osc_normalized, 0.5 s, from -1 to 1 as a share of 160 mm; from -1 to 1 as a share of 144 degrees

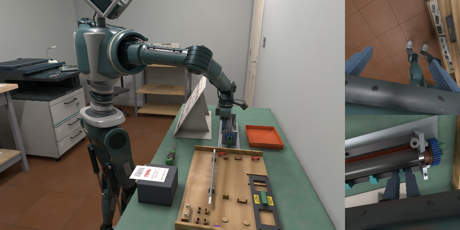R 392 -459 60, -1 0 -100, -78 -63 1, 12. L 367 328 270, 0 0 -100, 0 -100 0, 110. Base. Camera -447 -1125 532, 58 73 -35, 78 -62 -1

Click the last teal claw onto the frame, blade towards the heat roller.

[0.000, 0.001, 0.025, 0.000, 0.000, 0.000, 0.59, 0.000, 0.000, 0.000, 0.000, 0.000, 0.000, -1.00, 0.000, 0.000, 0.000]
